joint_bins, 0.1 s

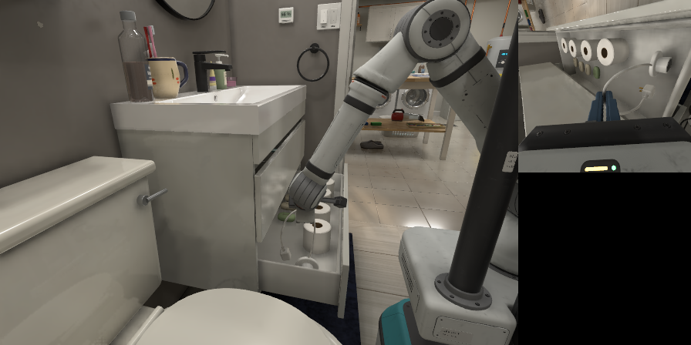R joints -98 35 118 -70 55 57, 168 485 570, 76 12 -64, -63 -9 -77, 4. Torso joints 151. Camera -583 396 969, 90 27 -35, 28 -96 -2

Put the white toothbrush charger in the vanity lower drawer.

128 135 127 124 126 135 0 128
